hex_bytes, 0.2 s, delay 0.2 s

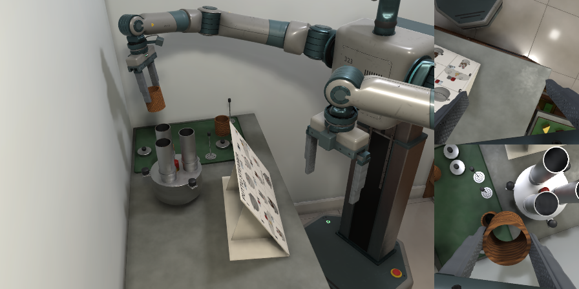R -276 690 1315, 13 99 -5, -34 0 -94, 67. L 242 651 740, 0 100 0, 58 0 -82, 128. Base. Camera 1050, -3 58 82, 100 5 0

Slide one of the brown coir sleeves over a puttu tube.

8008048017F98047FF8D17FD8028028008008000008BA9797F7
